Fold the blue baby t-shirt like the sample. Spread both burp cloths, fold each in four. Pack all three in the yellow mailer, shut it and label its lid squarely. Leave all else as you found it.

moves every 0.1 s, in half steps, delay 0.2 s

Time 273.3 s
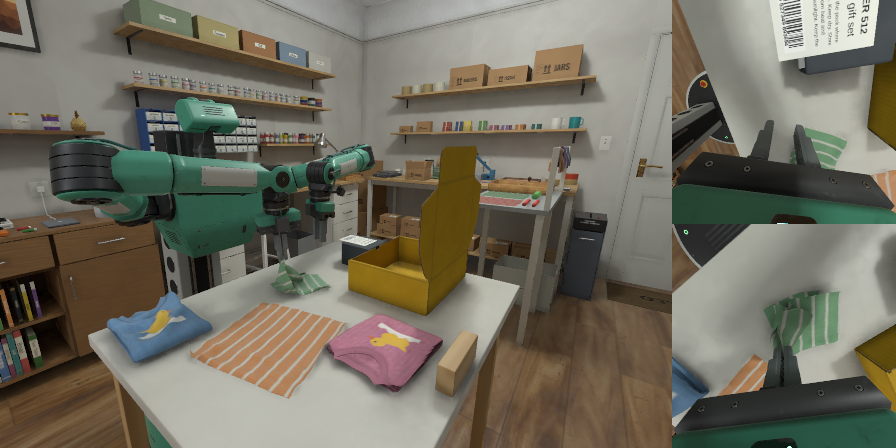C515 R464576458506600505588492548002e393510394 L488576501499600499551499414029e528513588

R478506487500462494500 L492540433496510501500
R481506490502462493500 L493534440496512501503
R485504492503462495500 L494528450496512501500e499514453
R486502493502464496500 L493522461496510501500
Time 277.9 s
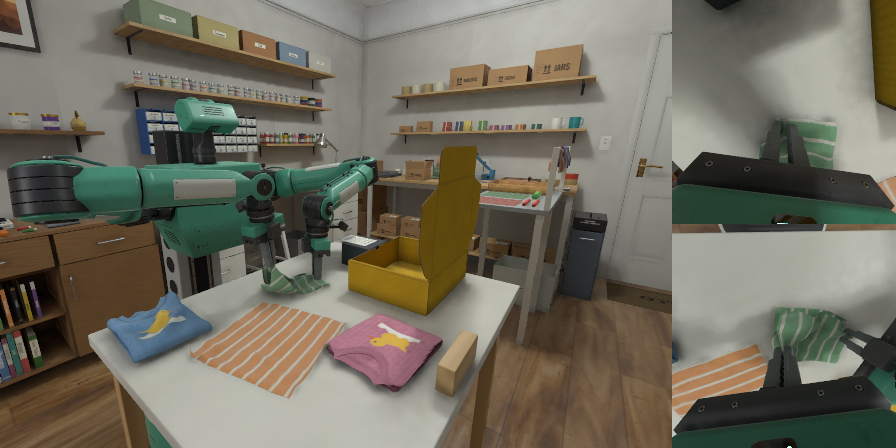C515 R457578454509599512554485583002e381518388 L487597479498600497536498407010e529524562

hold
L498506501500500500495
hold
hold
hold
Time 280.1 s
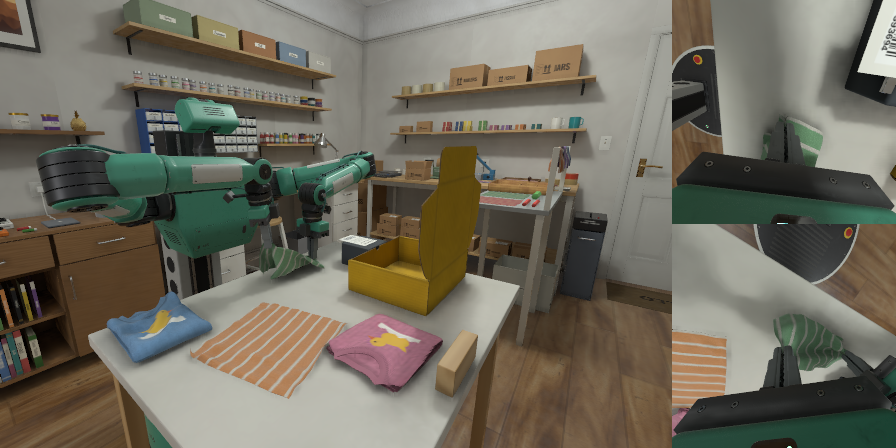C515 R453571471510599512503488599002e390513393 L482592509500600499575500433002e529520588

R519540476494500505500 L494504505
R523548472494500505500 L495504504
R526554469493500504500 L494504502
R526554469493500504500e520522504 L494506502
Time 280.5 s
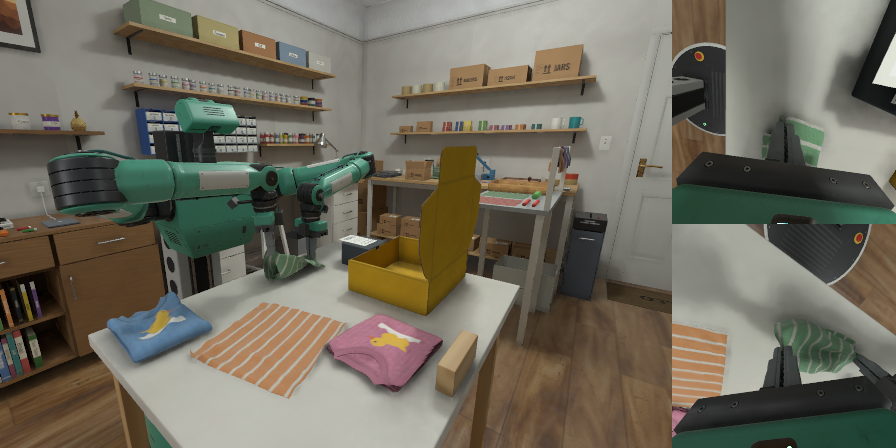C515 R455575469506599509497491600002e394516393 L481593512500600500578499438002e529520589

R525550471493500504500e517516504 L494506502
R519540476493500504500
R514530483494500505500 L497502503
R506516489
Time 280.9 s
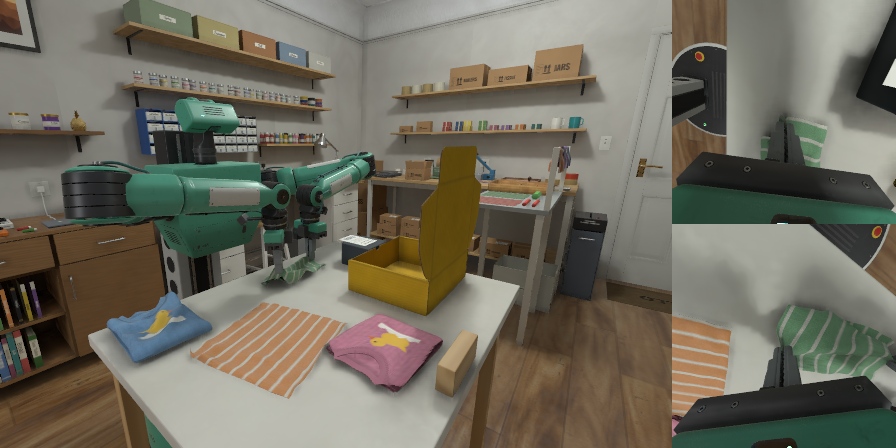C515 R461587463503600504497496600002e397520394 L480594512500600500578500438002e529520588

R502504496
hold
hold
R493490504499494498500 L497482500
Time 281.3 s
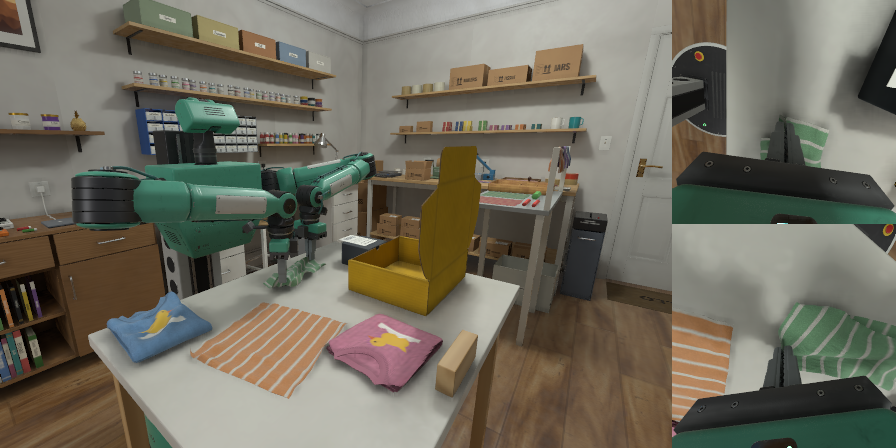C515 R463592460500600501497499600002e399522394 L480594512500600499578499438002e530521588

R487482509499486498500 L497464500
R483476514500482500500 L497450503e491472505
R482472516498480501500 L497446503e491468508
R480470517498480501500 L496440501e491468508
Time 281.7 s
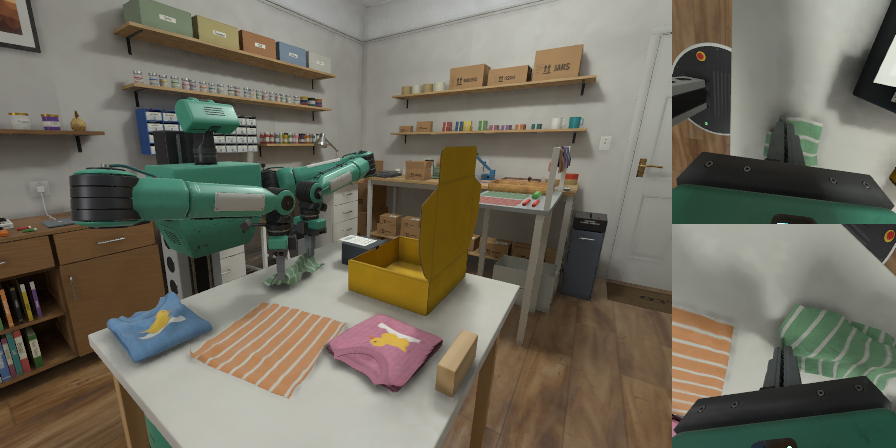C515 R462590461500600501491499600002e399521394 L480590512500600499578499438002e529519589

R477468520500482500500 L496436501
R476466518500482500500 L497434503
R476466518500482500500 L495436504
R476462521500482500500 L493432504
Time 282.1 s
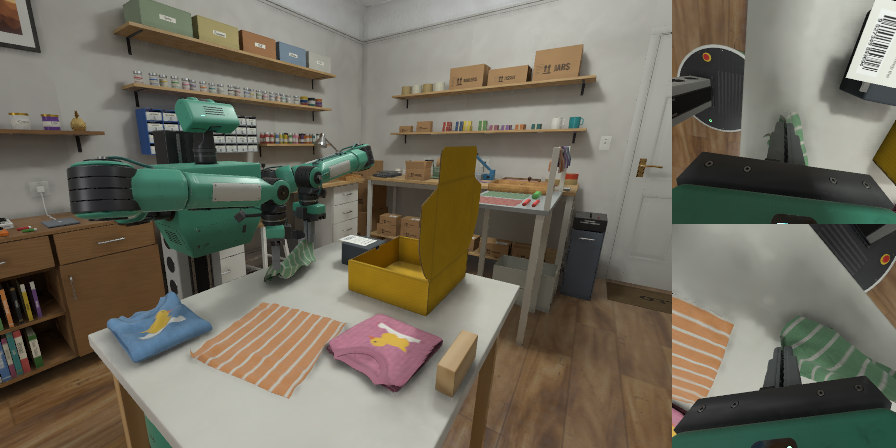C515 R458584465500600500477500597002e399518395 L479577513500600499578499438002e527512591

R474458522500484500500 L491428505e487466509
R468454525500486500500 L490422506e484462509
R467450526500486500500 L487418509e484464509
R465446527501486502500 L487418509e485468507
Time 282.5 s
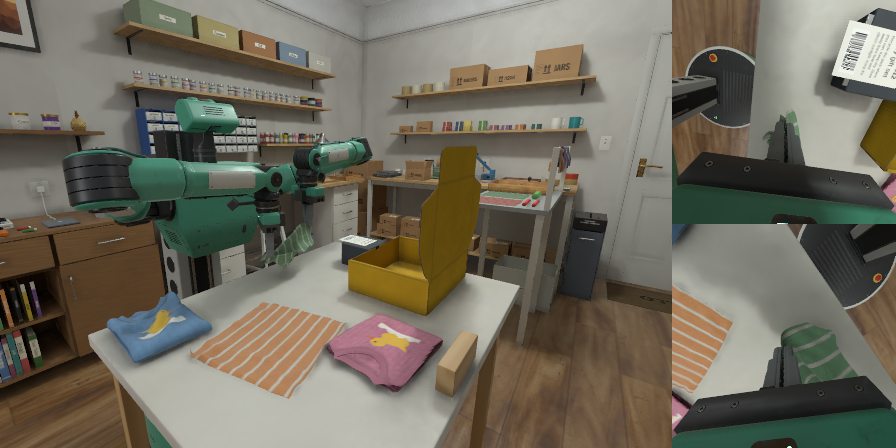C515 R453576469500600500465500594002e397514395 L478563514500600499578499438002e525506594

R465448527501484502500 L487420509e484468506
R470454526500484500500 L487428509e485472505
R474460522500486500500 L488436508e487476503
R481470514498486501500 L490454506e490484501
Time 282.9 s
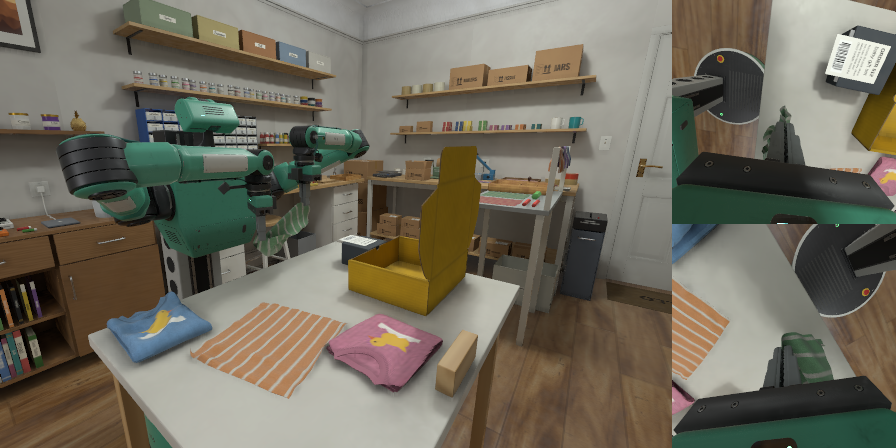C515 R446565475500600501455500589002e396508397 L476546516500600499578499438002e521498596

R487480509500486500500 L493470504e494490500
R491490505501490502500 L497486503e497496500
L498494501
hold
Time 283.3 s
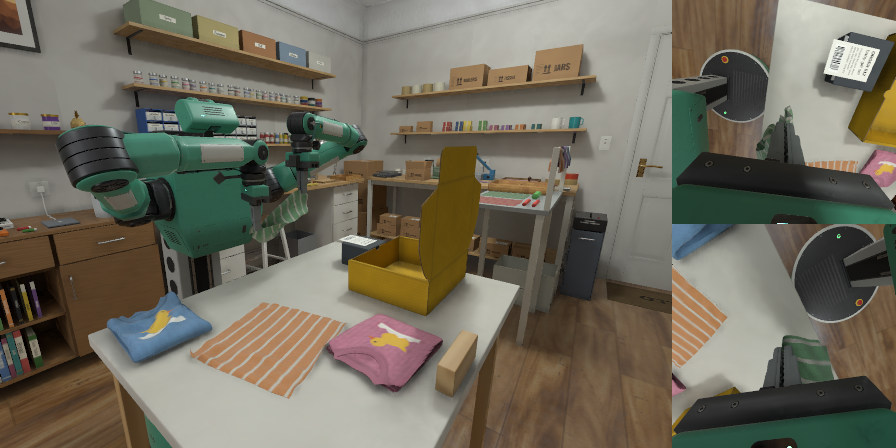C515 R443559477500600500446500584002e396505398 L474537517500600499578500438002e519494597

hold
hold
hold
hold
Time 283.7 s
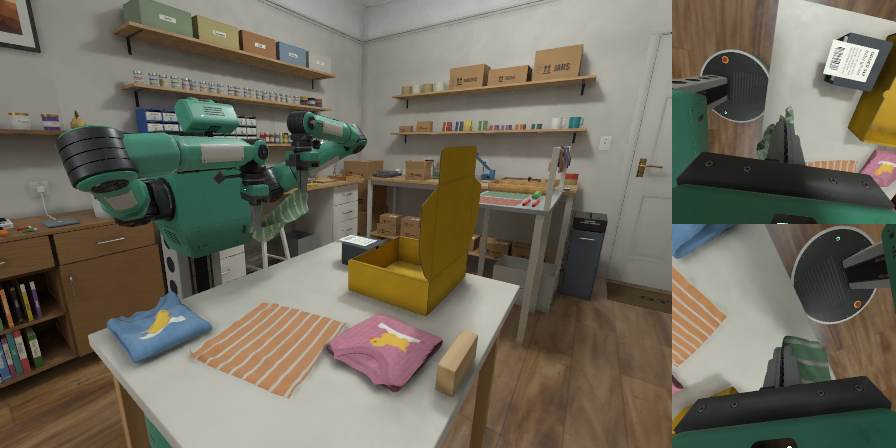C515 R443559477500600501446499584002e396505398 L474537517500600500578500438002e519494597

L497498500
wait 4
R499518498 L500518497
R503536495 L503536495
R517548483e505526493 L517546486
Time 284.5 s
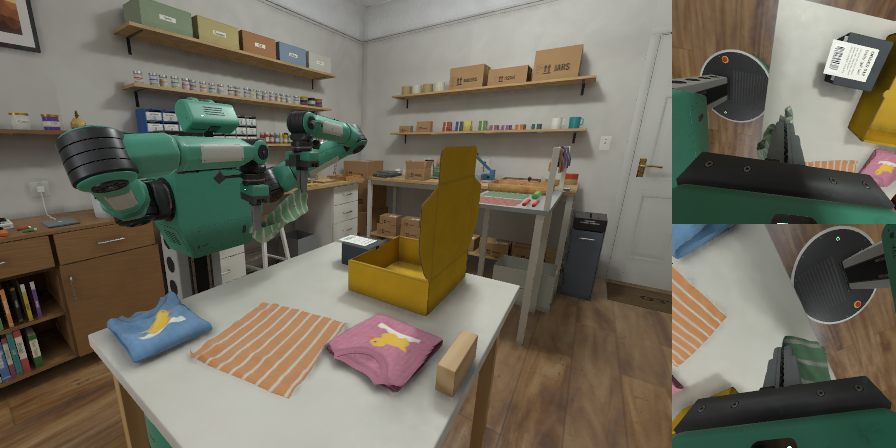C515 R443560477500600501446499584002e396505398 L474537517500600499578499438002e519494597

R532550472 L530548477
R544552465 L544552465
R553556457499500498500 L553556457e519532476
R556562451 L557562453e516530473
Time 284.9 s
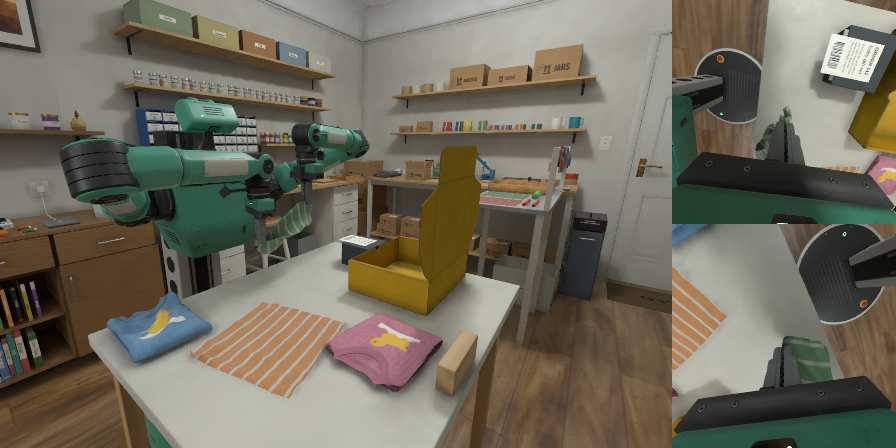C515 R447569474499600501446499584002e397510397 L478546514500600500578500438002e521499595

R556564451 L557568453e518534471
R551562458 L557572453e518538469
R542554466 L556570454e516538470
R527542476 L553568457e513536470
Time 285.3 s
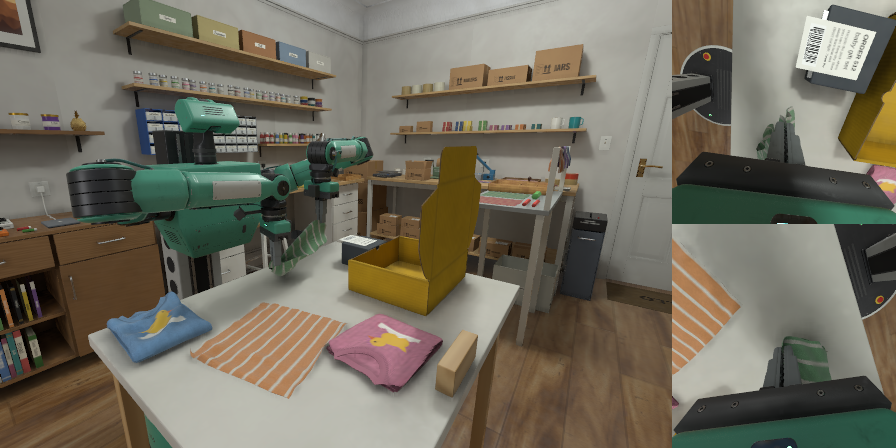C515 R460583464499600500446499584002e399519395 L491561503500600500578500438002e525505590

R515530487 L550564460e512534468
R506518495 L545560463e511532470
R503512497 L542560466e509532471
L541560467e508532469
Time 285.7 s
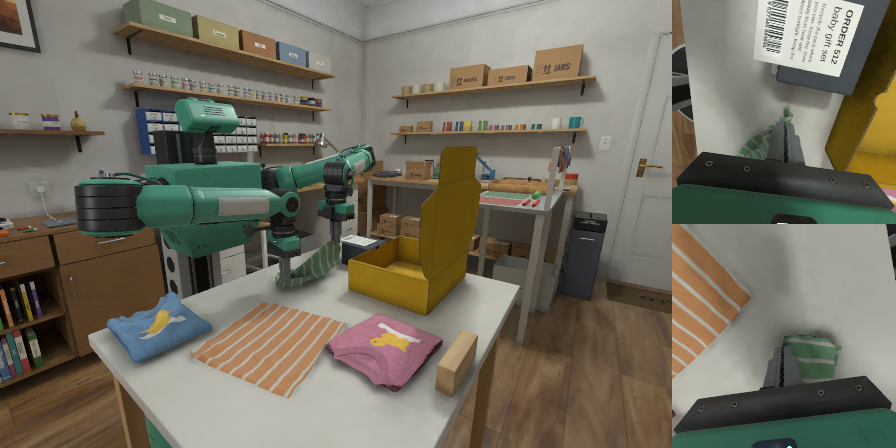C515 R465592459500600500446499584002e400525394 L503576494500600500578500438002e528513583

L538558467
L535552473
L526544478
L514524488
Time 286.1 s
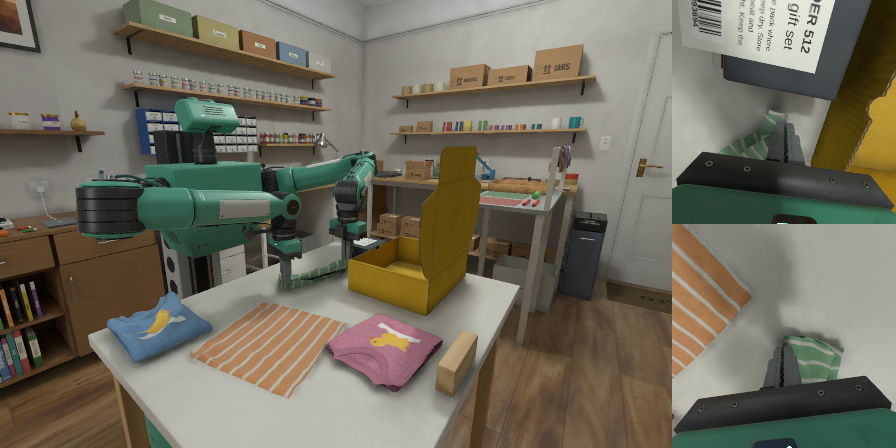C515 R466593459500600500446500584002e401526394 L511589487500600500578500438002e530519578

hold
hold
hold
R497498500500500500523 L500498500
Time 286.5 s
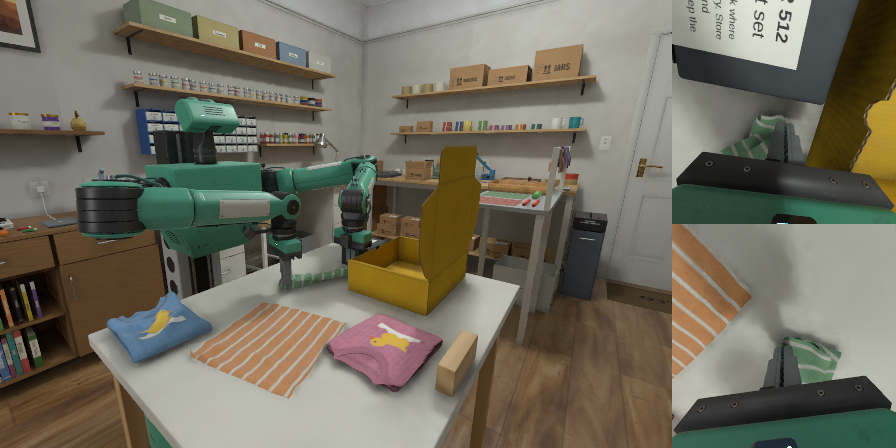C515 R466593459500600500446500584002e401526394 L514593485500600500578500438002e530523575

hold
hold
hold
hold
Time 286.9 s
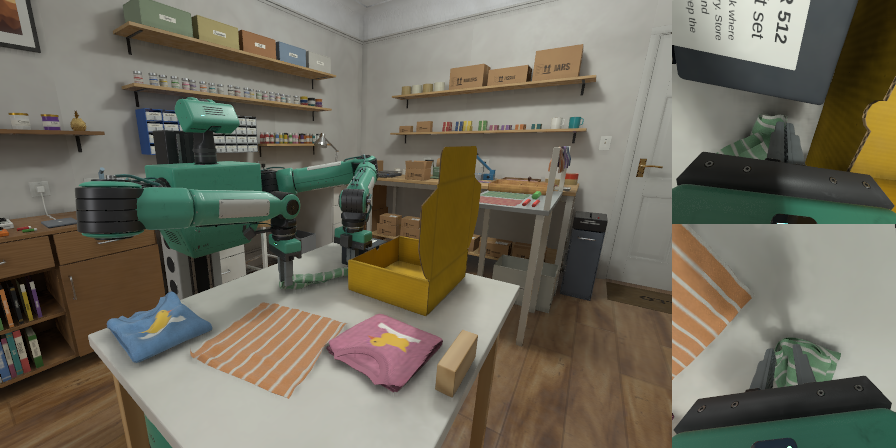C515 R466593459500600500446500584025e401526394 L515593484500600500578500438002e530523575

hold
R499496498500502500500
R496478495500514500500
R489458491500528500500
R485442486500534500500
R483436483502534499500 L496496501
R484446485503534500500 L493484501
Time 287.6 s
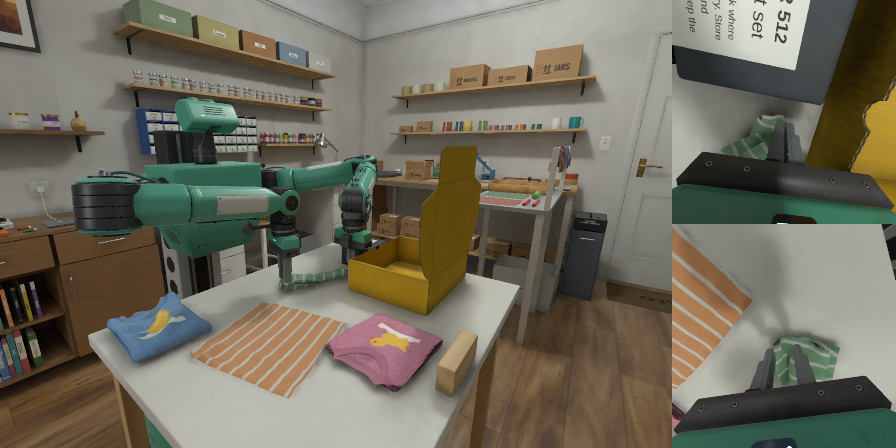C515 R465589458500600500454500589025e399524394 L515593484500600500578500438002e530523575

R484460485506536500500e472480492 L489466499
R487466485507536502500 L480440499
R485466486508538501500 L470418499e490458495
R484468488508538501500 L465402499e488450495
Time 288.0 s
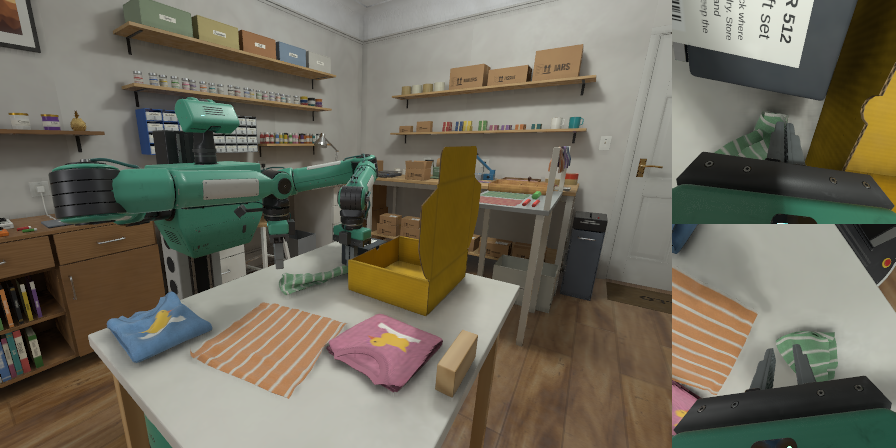C515 R462579455500600502475498597025e393518392 L514591485500600500578500438002e530521575

R484470488508536501500 L463394500e486450493
R487472488507536502500 L463396500e485452492
R487474488507536502500 L466400500e484454490
R485474489507536502500 L467402502e482456489
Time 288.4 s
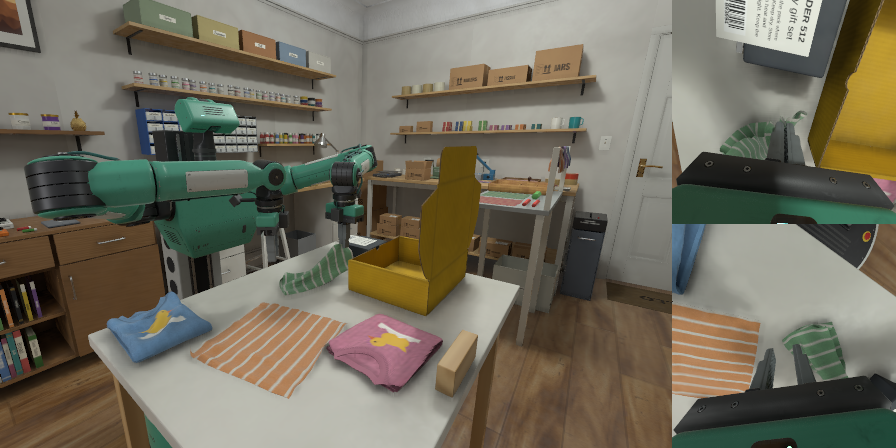C515 R460572452501600508503492600025e386516390 L508574484500600499578499438002e528512575

R484474488508538501500 L467402502e482456492
R485476489508538501500 L463398503e480454489
R485478489508536501500 L462394502e477452488
R486478491506536500500 L463392503e475452487
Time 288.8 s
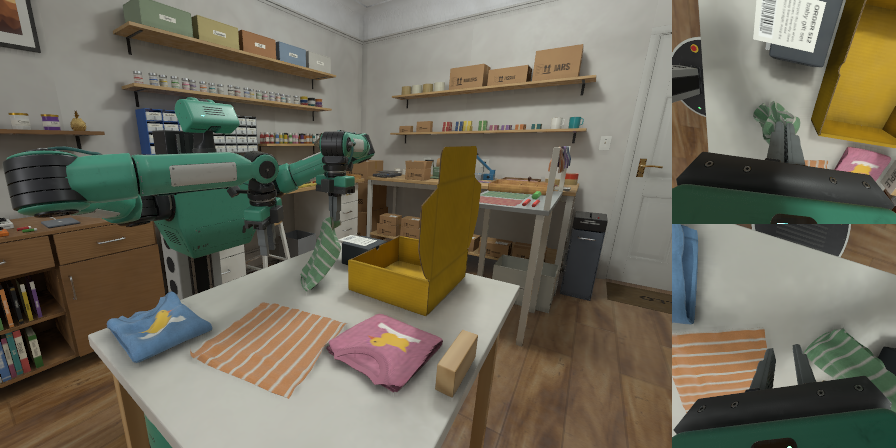C515 R457566449502599513532487594025e379514388 L500550485500600500578499438002e524501574

R486478491506536500500 L463394503e474452485
R488480492508536501500 L464396505e473454487
R488482492508536501500 L466402503e471456485
R489484494508536501500 L471416504e475464487
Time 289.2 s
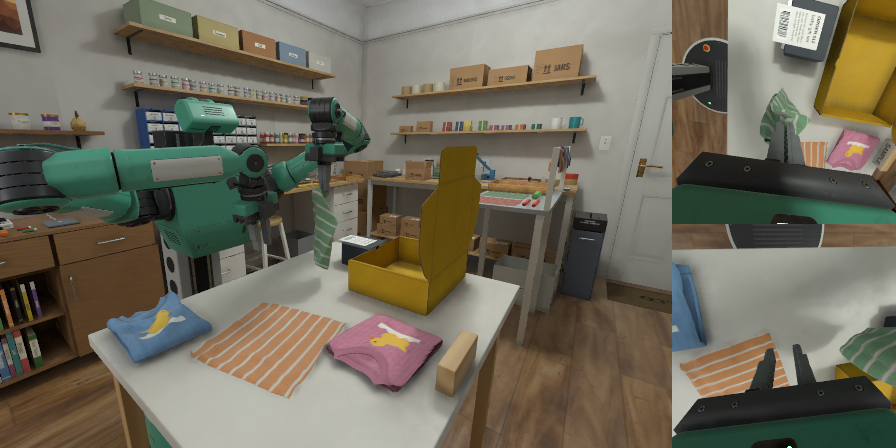C515 R454562446506598517556482581025e373512387 L492528485500600500578500438002e519491572

R489484494507538502500 L474430504e478470487
R490486495507538502500 L483450504e484478490
R493486495508536501500 L489468502
R495488497508536501500 L494484502
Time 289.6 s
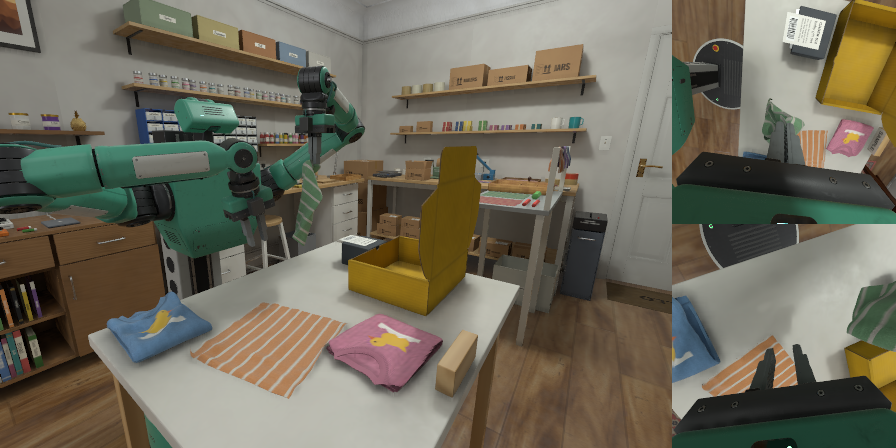C515 R452559444510597521576479561025e366512386 L486510486500600500578500438002e513482570

R493490498507536502500 L497494503
R494492500506536500500
R498494501508536501503
R498494501518530500500
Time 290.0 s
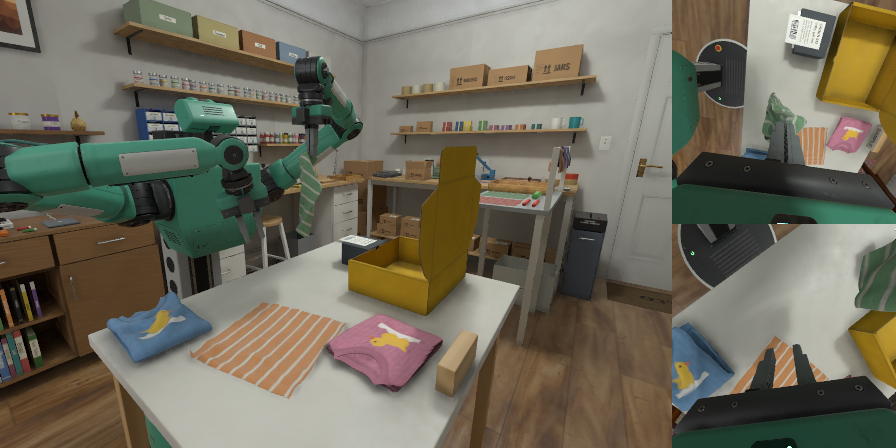C515 R450556443515596523590477537025e361511386 L484506486500600500578500438002e512480570

R500494503528522499504e473518494
R500494503531518499500
R501494504533516498503
R504496507533516498500
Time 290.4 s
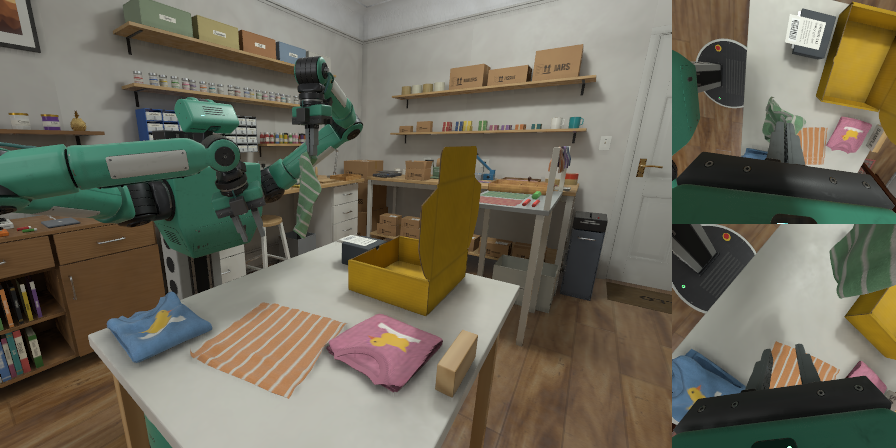C515 R450555443521593531596474514032e356513385 L484506486500600500578500438002e512480570

R504496507533518498504
R505496509533518498500
R505496509531516497503
R505496509533518498500
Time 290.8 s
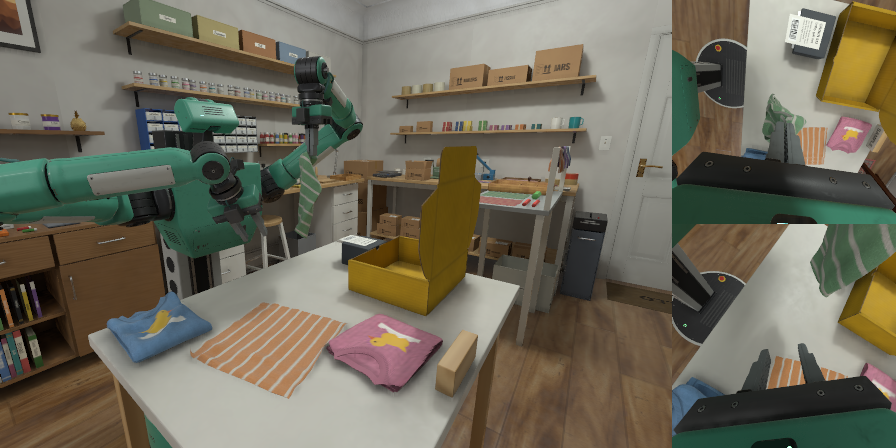C515 R451555444527583549596472495039e351519384 L484506486500600500578500438002e512480570

R504496510533518498503
R505496512533518498500
R506496510533518498504
R505496509533518498500
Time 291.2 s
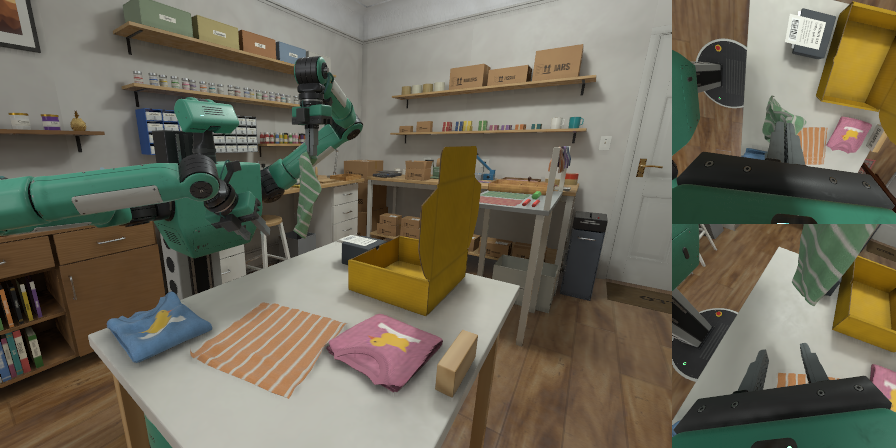C515 R452554445535569563594474476045e345526383 L484506486500600500578500438002e512480570

R505496509533516498504e476526500
R505496509533516498500e480524501
R505498509533518498503e474526501
R504498507533518498500
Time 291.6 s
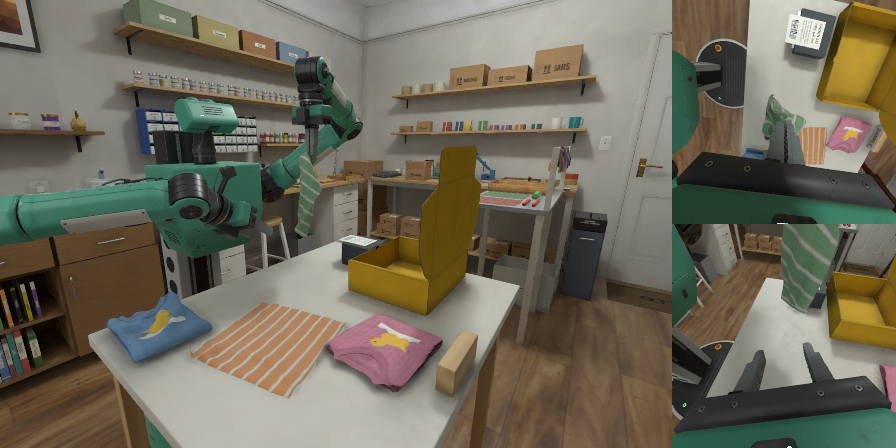C515 R453554447545552573589481459053e340532383 L484506486500600500578500438002e512480570

R504498507533518498503
R502498509533518498500
R501496507530516498500
R501498504520510499500
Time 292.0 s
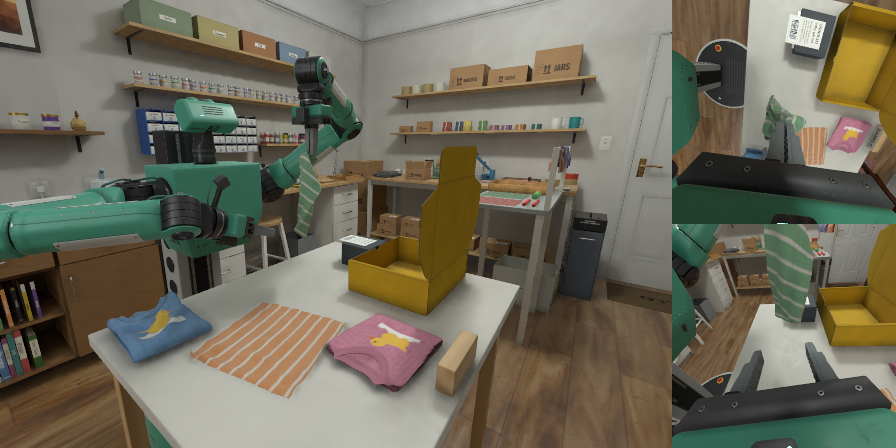C515 R455553448555534577583492444059e335538383 L484506486500600500578500438002e512480570

hold
hold
hold
hold
